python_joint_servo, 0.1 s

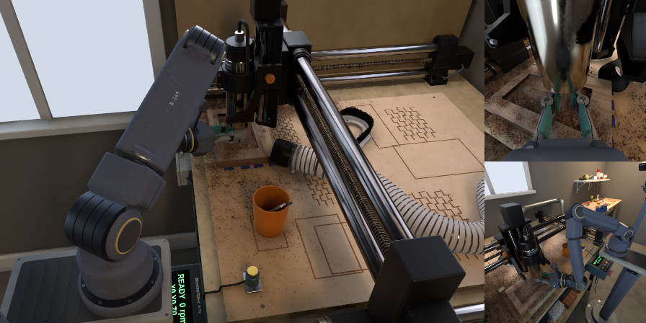R joints -54 62 32 118 -132 95 -22, 365 428 51, 90 38 -22, 39 -92 0, 17. Camera 238 -408 681, 12 75 -65, 99 -16 1
arm.servo_j([-0.935, 1.083, 0.565, 2.052, -2.307, 1.662, -0.387])
arm.gripper.move(0.017)

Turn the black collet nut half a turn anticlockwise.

arm.servo_j([-0.889, 1.051, 0.525, 2.147, -2.488, 1.609, -0.368])
arm.gripper.move(0.010)
